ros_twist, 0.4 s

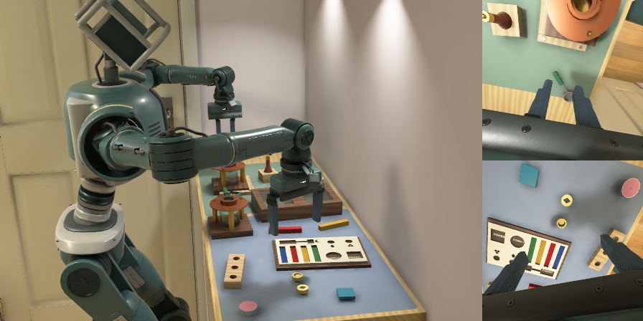R 437 -359 1006, 0 1 -100, -90 -44 0, 110. L 350 360 993, 1 0 -100, -100 2 -1, 32. Base. Camera 182 -1576 1594, 10 94 -33, 99 -12 -3

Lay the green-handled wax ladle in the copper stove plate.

right_twist: {linear: {x: 0.000, y: 0.000, z: 0.000}, angular: {x: 0.00, y: 0.00, z: 0.00}}
right_gripper: {position: 0.110}
left_twist: {linear: {x: 0.005, y: 0.094, z: -0.065}, angular: {x: 0.00, y: 0.00, z: 1.34}}
left_gripper: {position: 0.027}
cmd_vel: {linear: {x: 0.000, y: 0.000}, angular: {z: 0.000}}
